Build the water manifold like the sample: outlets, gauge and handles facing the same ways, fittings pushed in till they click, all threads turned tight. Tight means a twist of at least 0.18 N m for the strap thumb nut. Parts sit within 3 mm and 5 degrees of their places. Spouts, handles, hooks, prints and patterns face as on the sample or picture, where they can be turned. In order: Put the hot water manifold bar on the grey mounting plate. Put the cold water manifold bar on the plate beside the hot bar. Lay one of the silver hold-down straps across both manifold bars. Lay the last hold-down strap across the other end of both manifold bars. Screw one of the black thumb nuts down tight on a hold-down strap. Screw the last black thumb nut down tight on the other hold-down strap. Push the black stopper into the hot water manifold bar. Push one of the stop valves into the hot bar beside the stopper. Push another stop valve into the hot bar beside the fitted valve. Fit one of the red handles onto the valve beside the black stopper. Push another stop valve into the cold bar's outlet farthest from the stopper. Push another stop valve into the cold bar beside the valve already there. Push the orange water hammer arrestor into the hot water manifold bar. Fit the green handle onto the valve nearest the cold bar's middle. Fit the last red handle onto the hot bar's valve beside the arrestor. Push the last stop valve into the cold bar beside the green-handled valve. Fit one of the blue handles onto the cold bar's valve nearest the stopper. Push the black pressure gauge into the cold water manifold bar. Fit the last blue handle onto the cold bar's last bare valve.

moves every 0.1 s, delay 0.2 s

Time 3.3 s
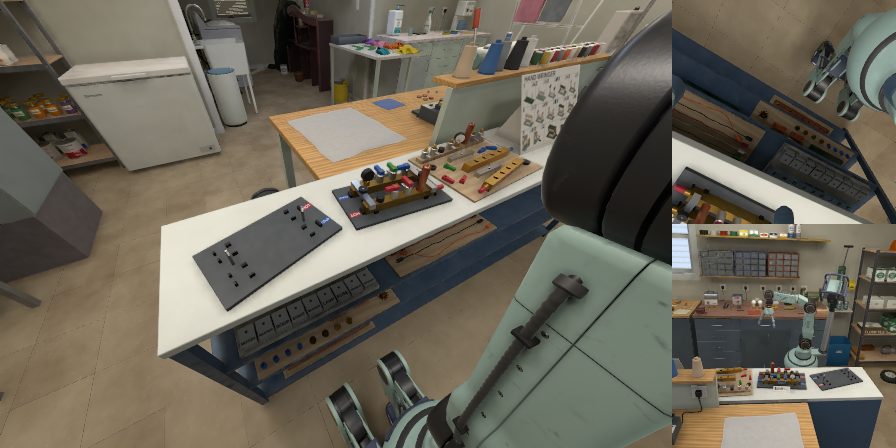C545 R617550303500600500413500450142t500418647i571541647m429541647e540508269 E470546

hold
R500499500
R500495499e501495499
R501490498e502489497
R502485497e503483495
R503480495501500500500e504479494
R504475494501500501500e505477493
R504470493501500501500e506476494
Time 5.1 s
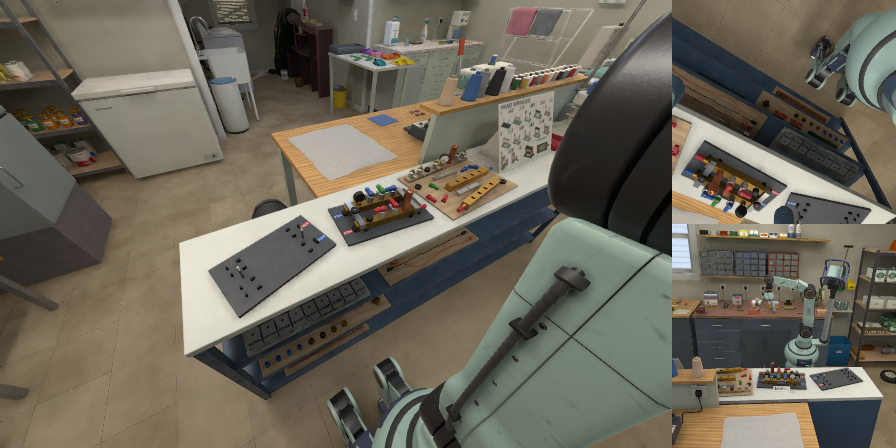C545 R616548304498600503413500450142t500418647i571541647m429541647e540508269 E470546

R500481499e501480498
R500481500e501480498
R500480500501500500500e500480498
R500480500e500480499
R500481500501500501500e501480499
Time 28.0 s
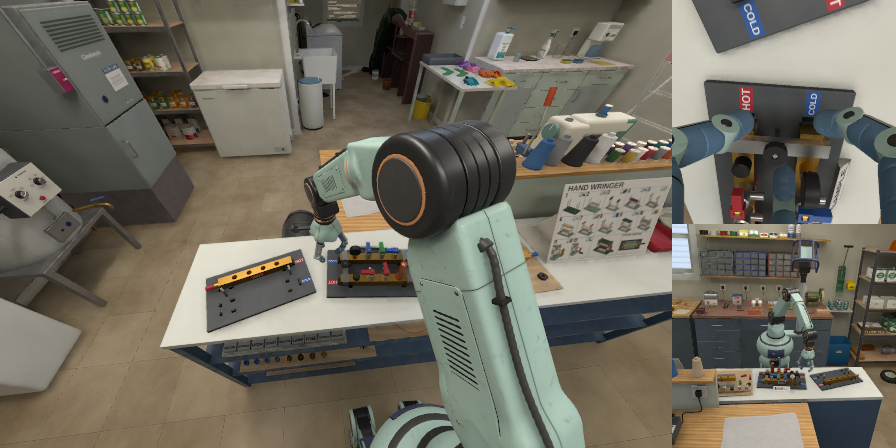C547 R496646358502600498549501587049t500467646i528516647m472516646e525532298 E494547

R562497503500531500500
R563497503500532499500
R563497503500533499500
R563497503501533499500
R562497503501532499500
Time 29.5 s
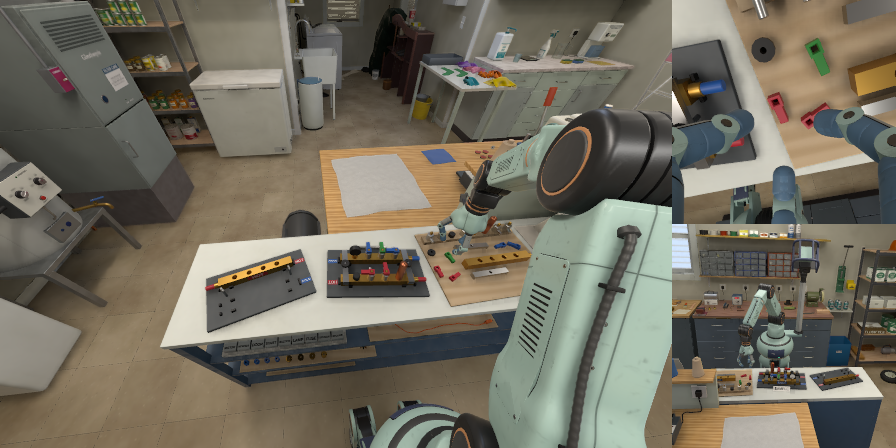C547 R599641363498600500573501432049t500467646i528516647m472516646e569529297 E494547

R562498503500525498500
R563498503500524498500
R558506503500521499500
R554518503500519499500
R542530502500515499500
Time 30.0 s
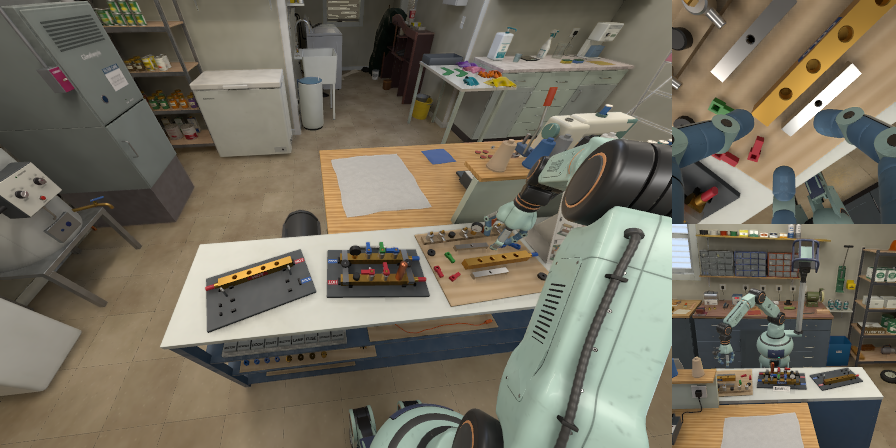C547 R633640364499600500533500406049t500467646i528516647m472516646e586539300 E494547

R525539501500508499500
R510539501500503499500
R502532501
R499521500
R499509500
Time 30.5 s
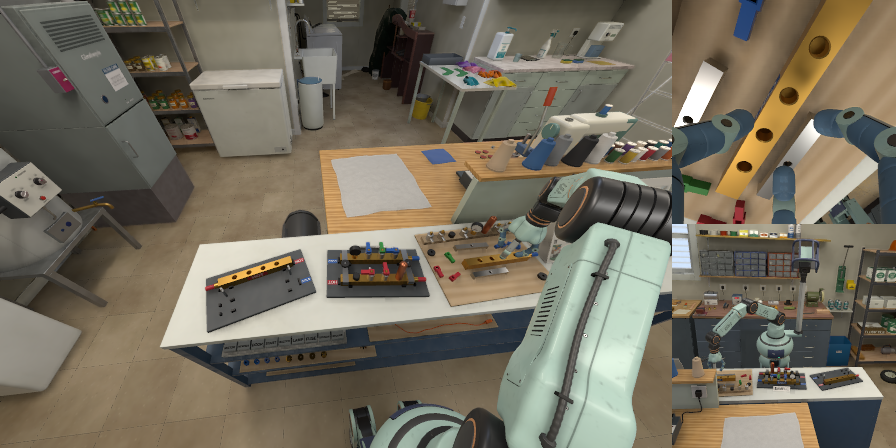C547 R649657365499600499515499401049t500467646i528516647m472516646e599555305 E494547

hold
hold
R500505498501500500500
R501512497
R501518498
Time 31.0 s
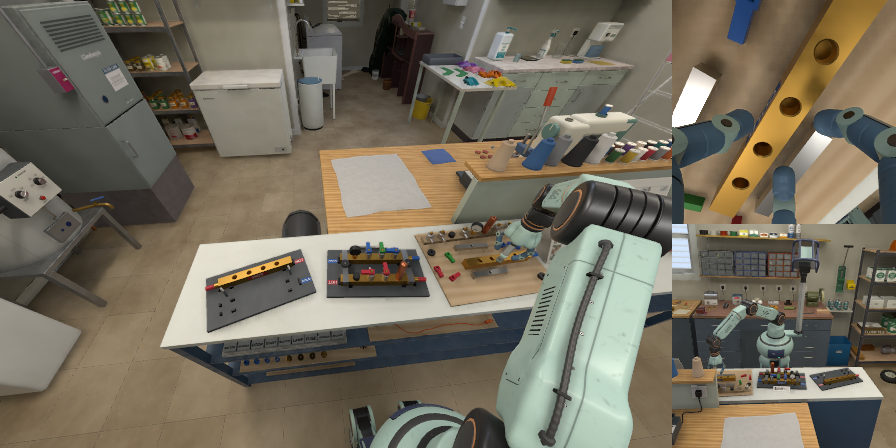C547 R649661365500600500515500401049t500467646i528516647m472516646e600558307 E494547

R500520500
R500516501
R500510500
hold
R500501500
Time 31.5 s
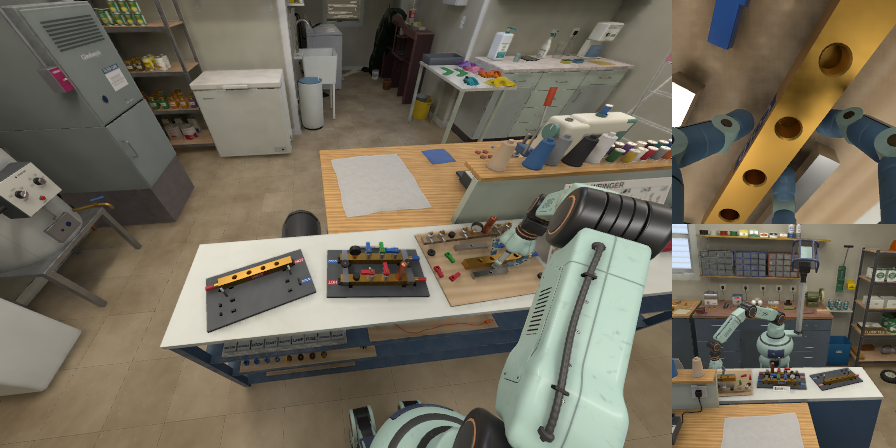C547 R649669365500600500515500401049t500467646i528516647m472516646e601562308 E494547

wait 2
Rt500505500i495496500m505497500
Rt500512500i489493500m510494500
Rm510494500
Rt500501500i498499499m502499500
Rt500512494i485490491m514490492
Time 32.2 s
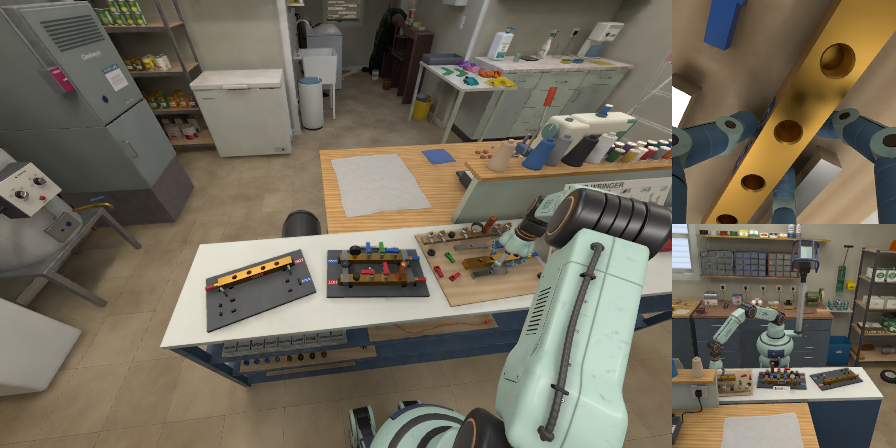C547 R649671365500600500515500401040t500472647i524514647m476514647e601562308 E494547

Rt500525486i472481479m528481480
R500498500t500534479i465477470m535477470
R500487500i474478477m526478477
R500473500t500538477i481477482m515478485
R500459500t500536479i483476483m513477486
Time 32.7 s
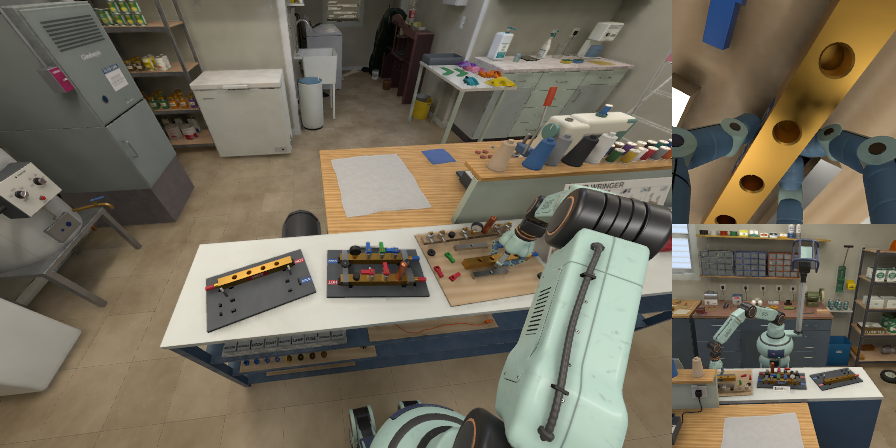C547 R649671364500600500515500401020t500473646i508512641m494512640e601562308 E494547

R500450500i483475482m512476486
R500445500
R498446499500499500500i485474482m511475486
R490449498500495500500
R479454497500491500500t500536478i486473483m509475487
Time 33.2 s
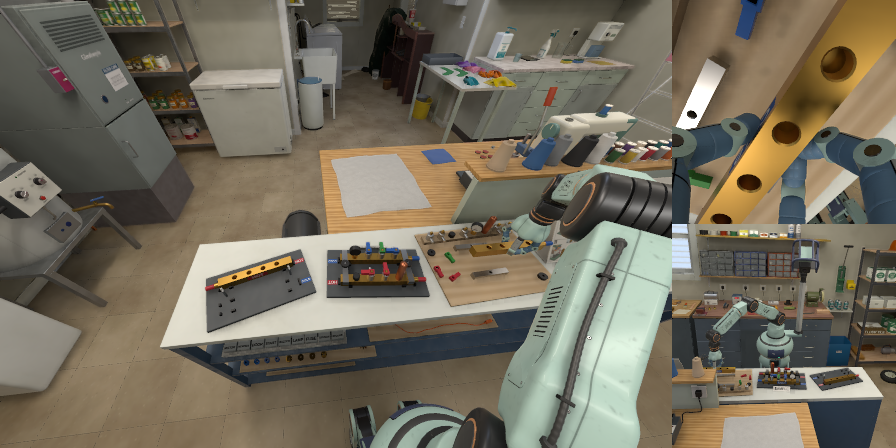C547 R649650364500600500515500401019t500473646i507512641m495511640e598552303 E494547

R466467495500487501500
R455480494500484501500t500537477i487473483m507474487
R450493493500483500500i488473484m506474488
R448500492500481500500i489473484m505474488
R449502492500480500500i490472485m504474489
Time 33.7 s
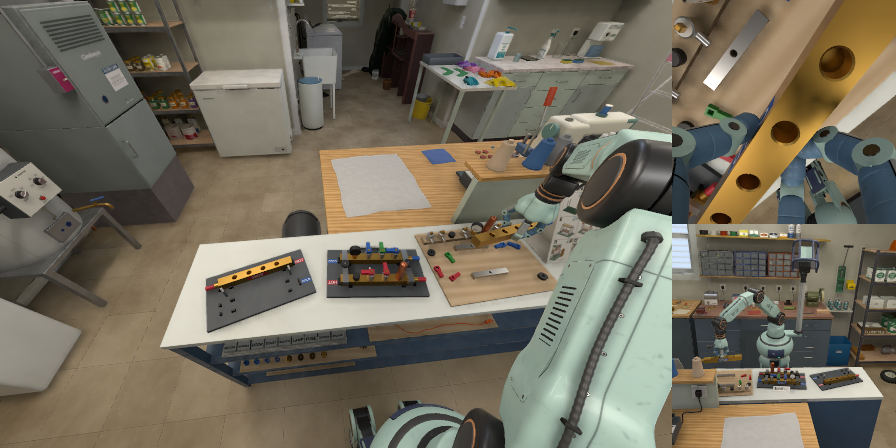C547 R635630362500600501534501406018t500472646i507511642m495510640e587536297 E494547

R449502493500479500500
R448502493500478501500i492472485m503473489
R449502492500477501500
R449502492500476500500
R449502492500475500500
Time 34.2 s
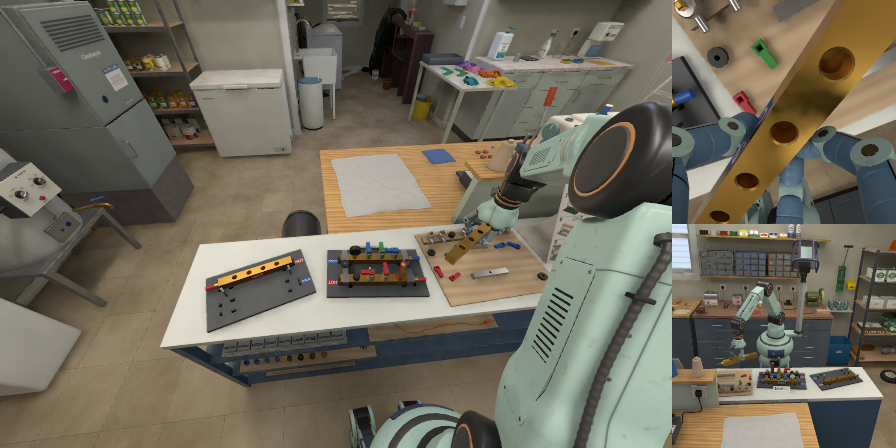C547 R607632359500600501567500425018t500472646i506510642m494509641e572526292 E494547

R449502492500475501500t500539476i493472486m503474490
R449502493500475501500
R449502493500475501500
R448502492500473500500
R449503492500473500500
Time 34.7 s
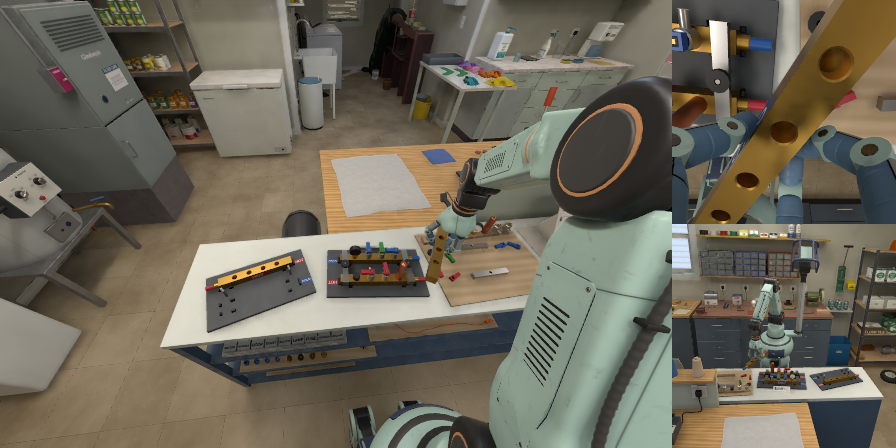C547 R579634354500600501593500464018t500471646i507509642m494509641e560520287 E494547

R449502493499473501500
R449502493499473501500
R448503492500472501500t500540475i493473486m502474490
R449503492500473501500
R449502492500473501500
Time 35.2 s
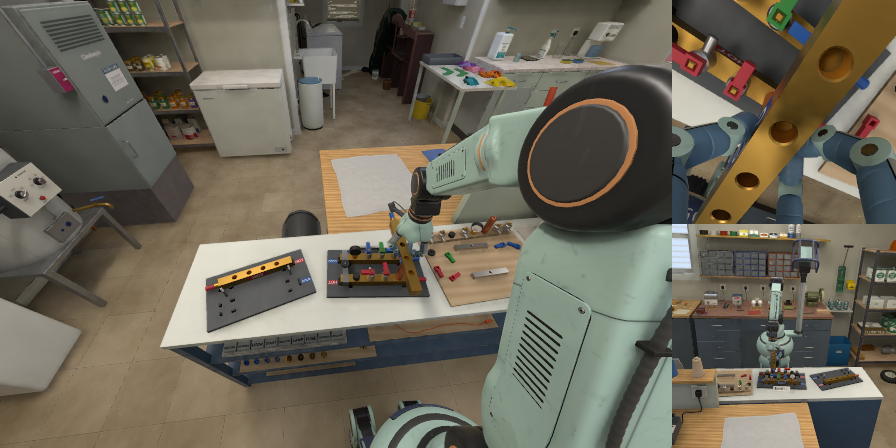C547 R551636351501600500599499515018t500471646i507509642m495509641e550518284 E494547

R448502492500473501500
R449502493500473501500
R449503493500473500500
R449503492499473500500
R448502492499474501500
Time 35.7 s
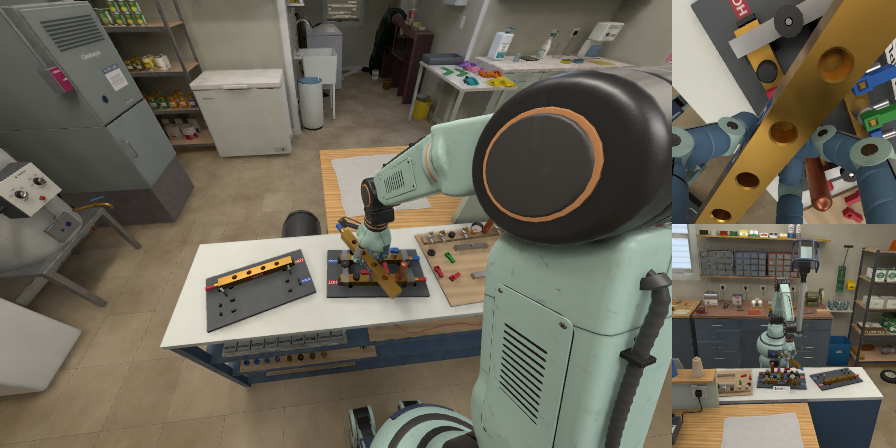C547 R522639347501600501579499562018t500471646i507509642m494509641e540519284 E494547

R449502493500475501500
R449502493500475501500
R449503492500475501500
R448503492500476501500
R449502492500477500500
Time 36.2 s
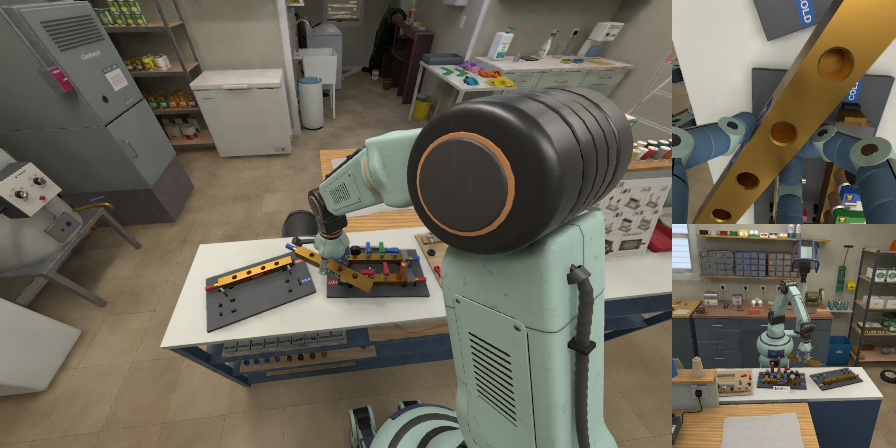C547 R497641343501600501544499590018t500471646i507509642m494509641e529522286 E494547

R450502492499478500500
R449503492499479501500
R449503493500480501500
R450503493500481501500
R450507493500482501500
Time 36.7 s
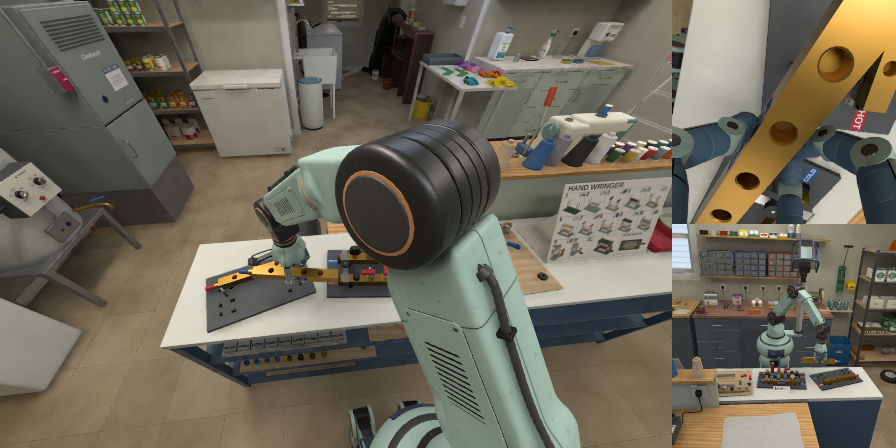C547 R466644338501600501497499600018t500471646i507509642m494509641e514530288 E494547

R453513493500484500500
R463523494500487500500
R474532496500491501500
R487532498500496501500
R496526499
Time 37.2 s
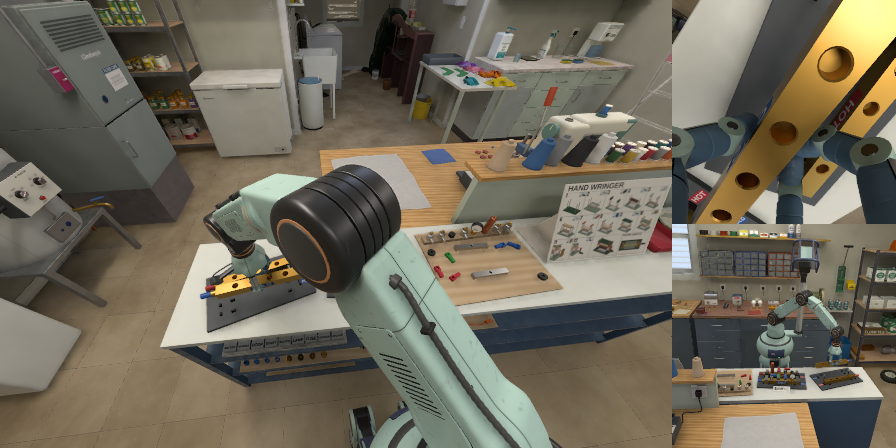C547 R442649335501600501468499595018t500471646i507509642m494509641e499542290 E494547

R500512500
R501502500
hold
hold
R500500501499499499500
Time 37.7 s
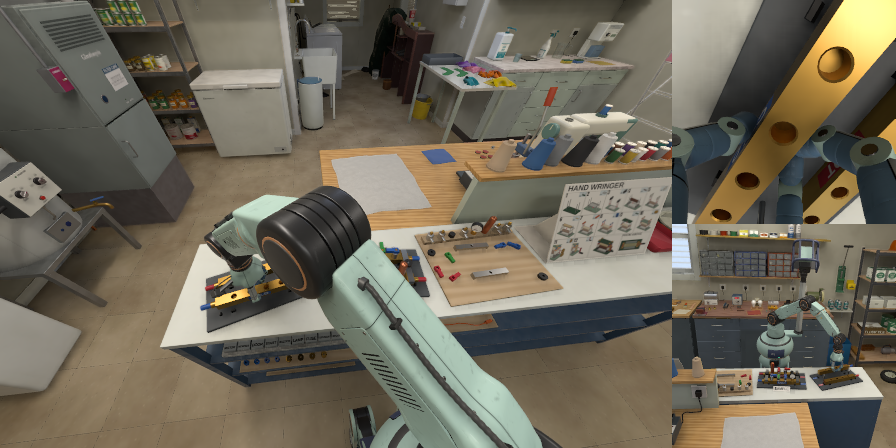C547 R437663334500600501462499593018t500471646i507509642m494509641e494549292 E494547

R499502502499498497500
R499503502499498496500
R499504502499498497500
R500504501
R500504500
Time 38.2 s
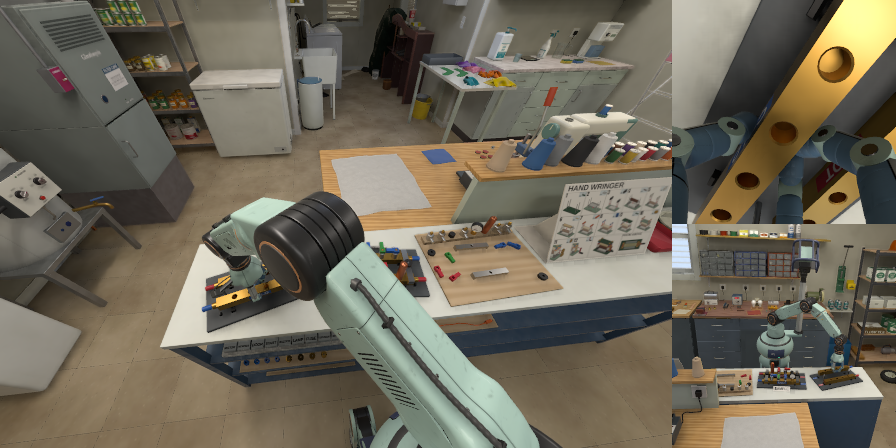C547 R437664335504600500460502592018t500471646i507509642m494509641e492552293 E494547

R501505500
R500506500
R500507500
R500506500
R501503500
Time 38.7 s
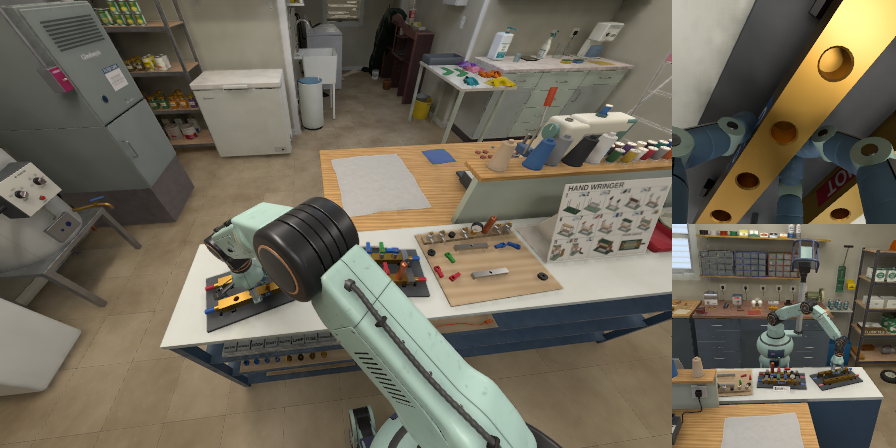C547 R436668336505600499459502591018t500471646i507509642m494509641e491555294 E494547

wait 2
R500501500t500532483i493480490m502481493
Rt500512496i497495498m502495499
Rt500499500i501501500m499501500
Rt500497500i503501500m497501500
Rt500495500i504502500m495502500
Rt500493500i517506503m482506504
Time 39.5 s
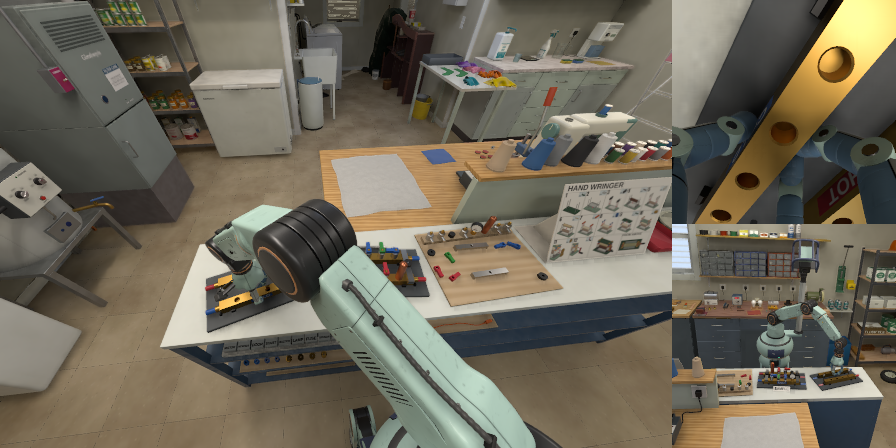C547 R436670336504600500459502591020t500470647i507510643m494510642e490557294 E494547

Ri521507504m478507505
Rt500500499i516504503m484504504
Rt500505500i507501502
hold
hold
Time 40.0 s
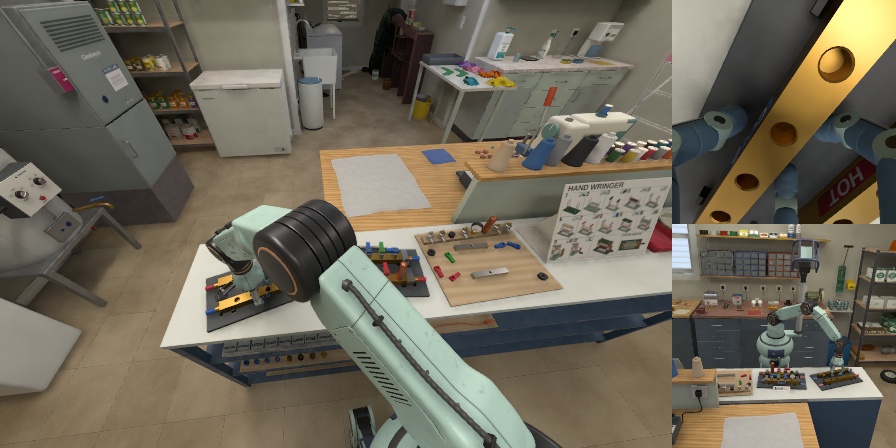C547 R436670336505600499460502591050t500463647i526517646m474516646e490557294 E494547

Ri501500500
hold
R500499500i502500500
R501488500
R502475500
R507464500i500500501
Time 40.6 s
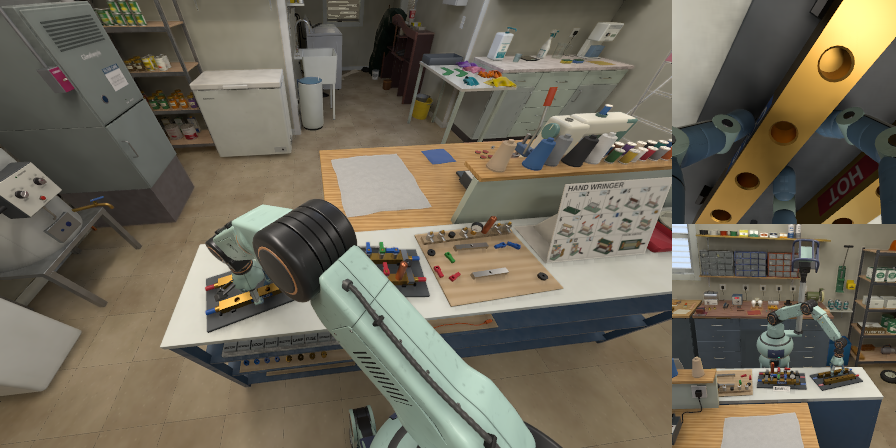C547 R436670336505600499460502591048t500468647i528516646m473516646e490557294 E494547

R515459501
R531461504i499500500
R547470505500501500500
R557480506500502500500
R561489506500502500500
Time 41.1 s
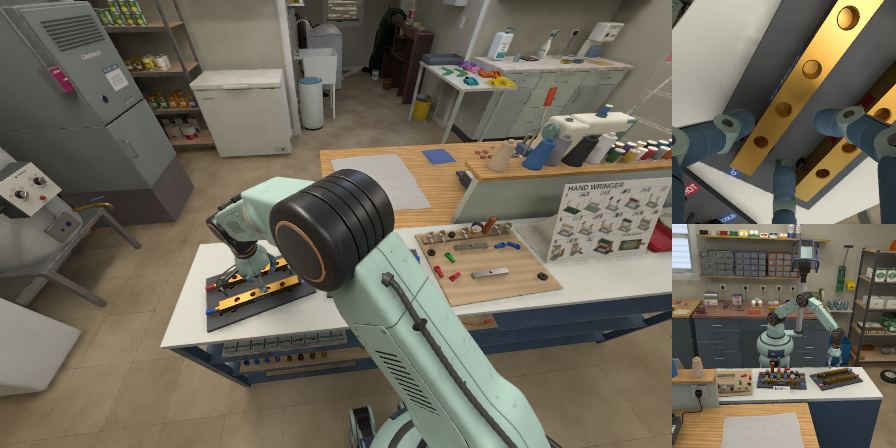C547 R447650337504600500460502591048t500468647i528516647m473516646e499543291 E494547

R562494507500502499500
R562495507500502499500
R562494507500503500500
R563494506500503500500
R562494506
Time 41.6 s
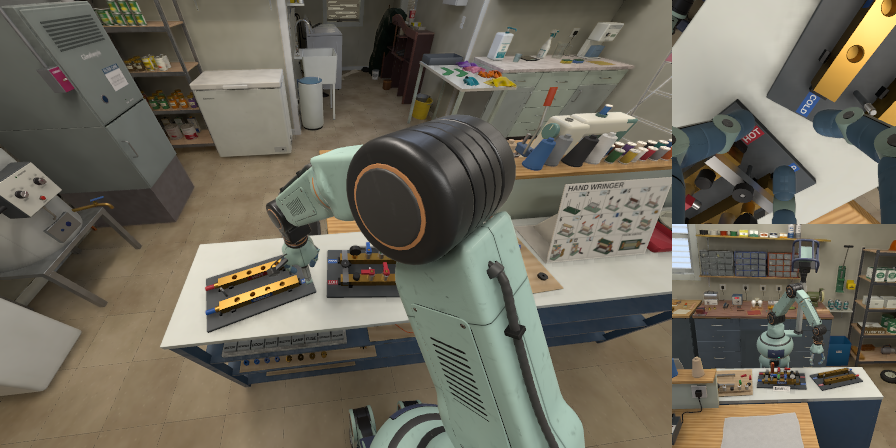C547 R480645340503600500463501593048t500468647i528516647m473516646e518528288 E494547

R561494506500502499500
R561494507500503499500
R563494507500503500500
R562495507500503500500
R562495506500503499500
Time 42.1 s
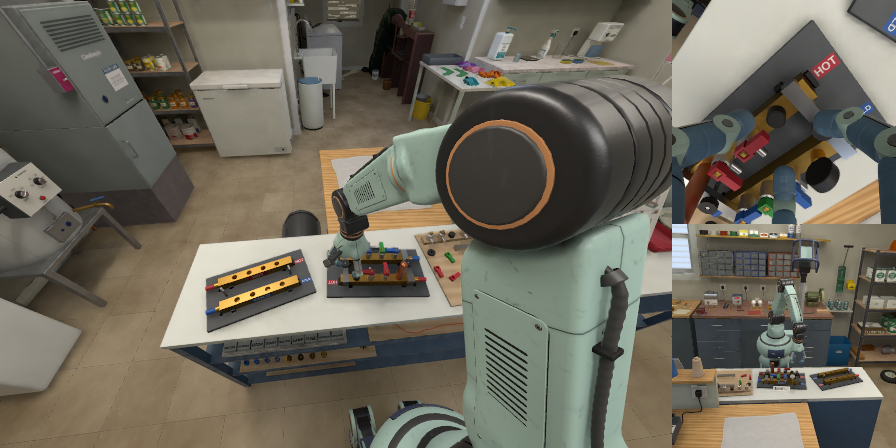C547 R514642343502600500468501595048t500468647i528516647m473516646e535520285 E494547

R562494507500503499500
R562494507500503500500
R562494507500503500500
R562495507500503499500
R562495507500503499500
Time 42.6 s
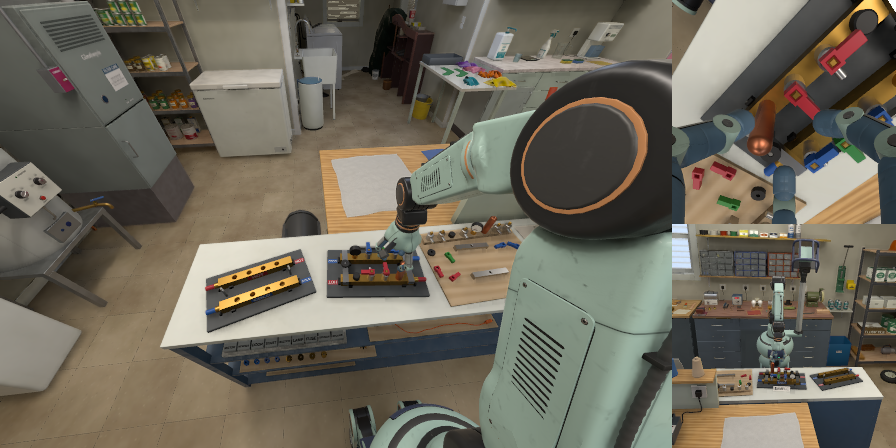C547 R548639346501600500473500596048t500468647i528516647m473516646e548517283 E494547

R562495507500502499500
R563494507500502499500
R562494507500503500500
R563495507500503500500
R562495507501502499500
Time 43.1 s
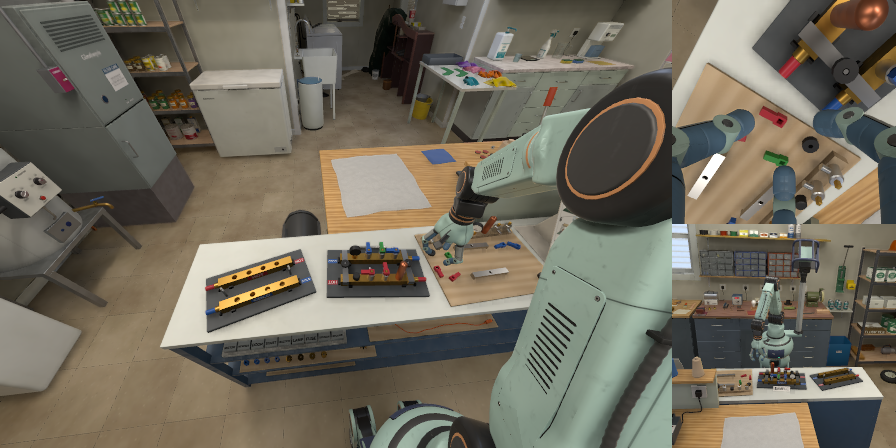C547 R579636349501600500477500597048t500468647i528516647m473516646e560519284 E494547

R561495507501502499500
R562495507500502499500
R561500506500502500500
R560507506500502500500
R548525505500502499500
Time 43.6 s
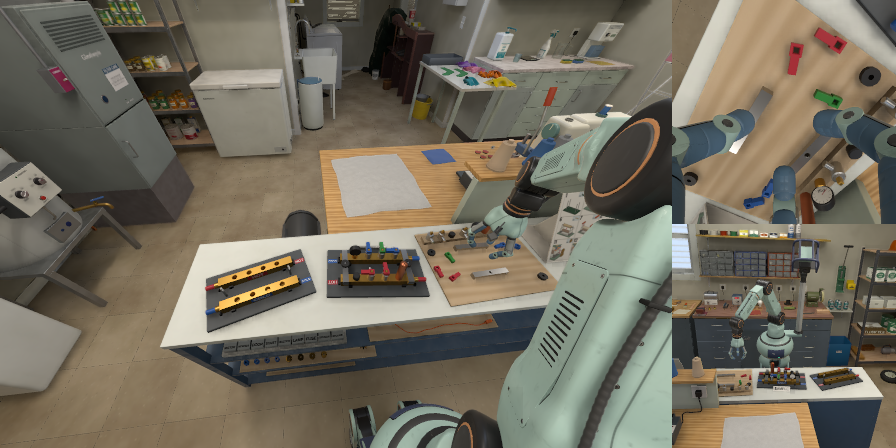C547 R616633353500600500482500598048t500468647i528516647m473516646e574525289 E494547

R533542504
R518549503
R506547501
R500537500
R498527500
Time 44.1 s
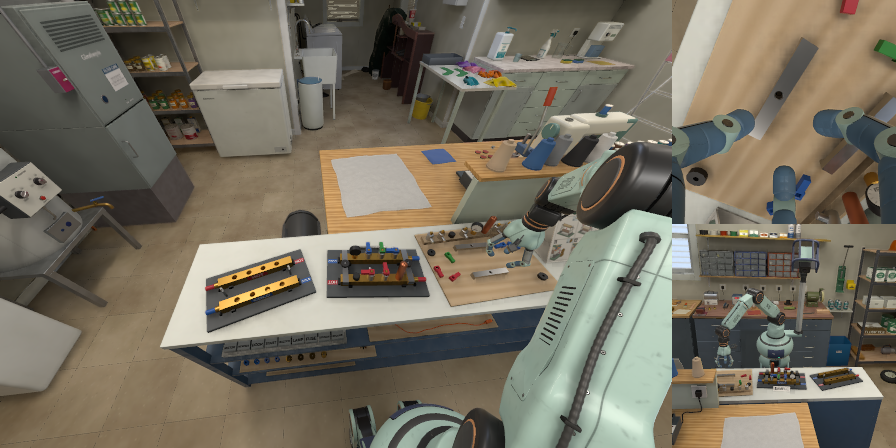C547 R636651355500600500484500599048t500468647i528516647m473516646e589539298 E494547

R498515500
R499506500
hold
hold
R500508499500501500500
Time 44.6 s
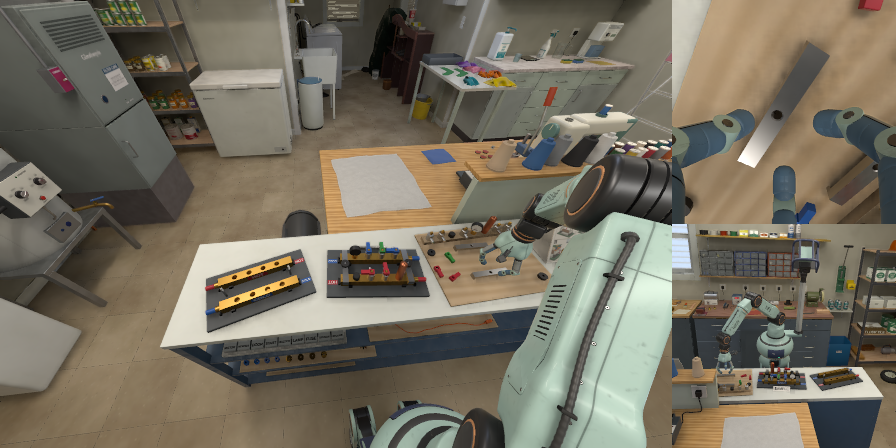C547 R635661355500600500484500599048t500468647i528516647m473516646e592544302 E494547

R499516498
R499519499
R500518500
R500513500
R500509500
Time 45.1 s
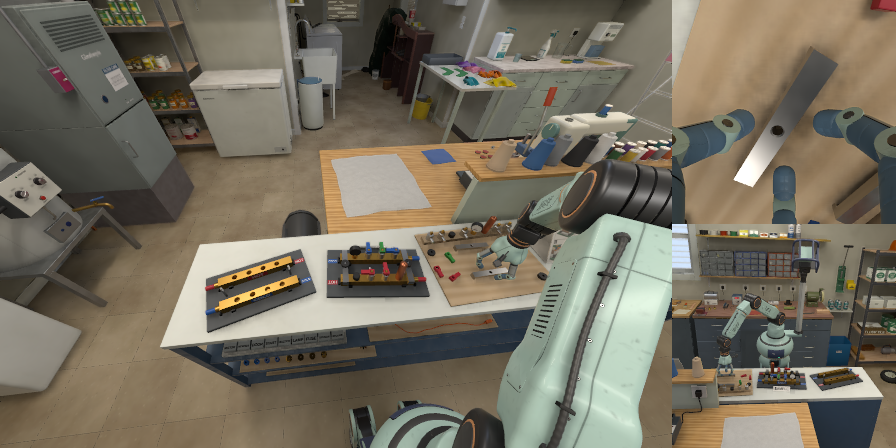C547 R635667354500600500485500599048t500468647i528516647m473516646e593547303 E494547

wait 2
R500500500
hold
Rt500506500i495497500m504497500
Rt500512500i490494500m510494500
Rt500512500i490494500
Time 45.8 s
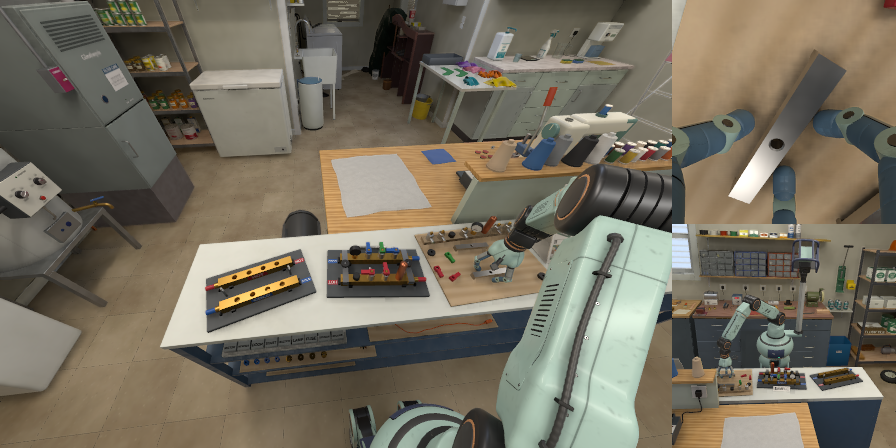C547 R635671354500600500485500599048t500468647i528516647m473516646e594550305 E494547

Rt500512500i489494500m510494500
Rt500502499i497498499m502499499
Rt500505497i495496496m505496497
Rt500508495i491493494m509493494
Rt500510495
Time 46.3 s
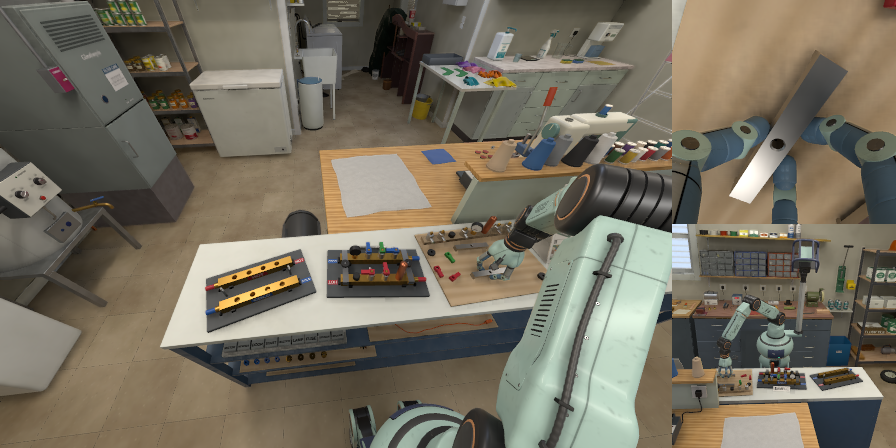C547 R635670354501600500485500599026t500480648i517511647m482511647e594550305 E494547

R500498500t500511495i493493496m508493496
R500487500t500510496i493493496m507494496
R500474500m506494497
R500462500
R500453500
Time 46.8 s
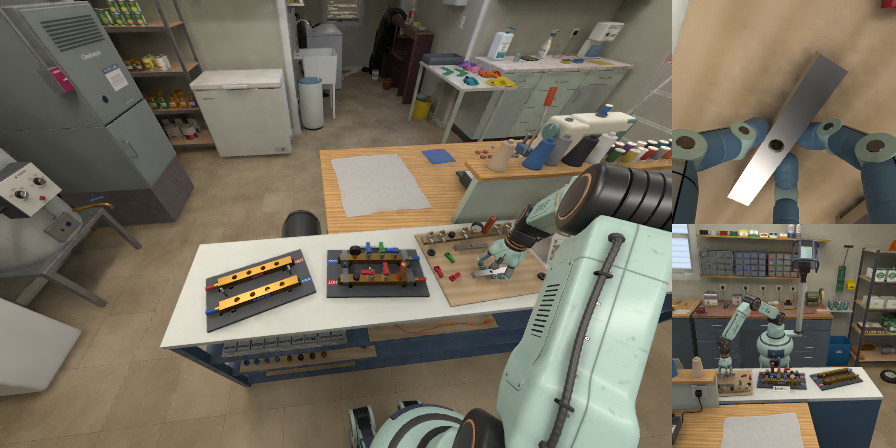C547 R635668354500600500485500599020t500480646i513510644m487510644e593548304 E494547

R499445500
R495442499
R481446498499497501500
R465455497499493501500
R450475496499490500500
